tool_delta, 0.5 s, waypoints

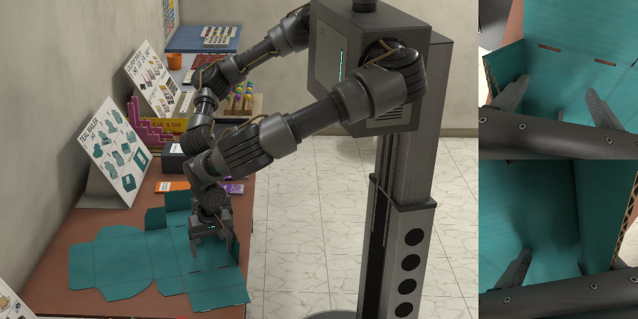R -86 989 1441, 9 94 -33, 97 0 25, 86. L -91 969 1354, 0 98 18, -97 4 -25, 88. Camera 1006, -1 45 89, 100 1 0

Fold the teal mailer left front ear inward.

R504500509496500501499 L517545428501504531493
